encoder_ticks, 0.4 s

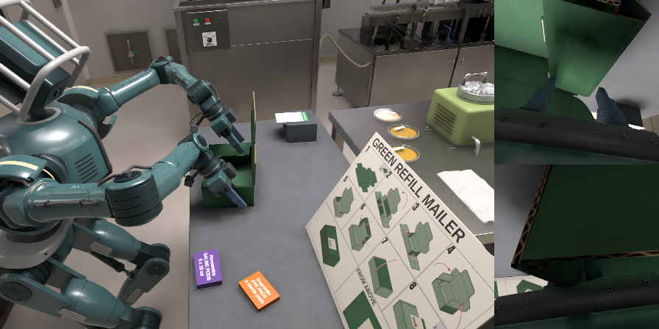R joints 104 24 -106 106 -115 80 -94, 523 -81 22, 55 -13 -82, 3 99 -13, 22. L joints 104 42 -95 109 73 -74 67, 533 138 82, 53 -8 -84, 7 100 -6, 67. Torso joints 257. Base. Camera 522 -849 648, 2 84 -55, 100 -6 -5
3233,2324,838,3255,736,2956,976,22,3232,2524,964,3284,2883,1207,2814,67,257,0,0,2048

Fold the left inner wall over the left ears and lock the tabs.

3217,2324,808,3267,679,2946,1009,22,3236,2469,941,3266,2861,1178,2833,55,255,0,0,2048
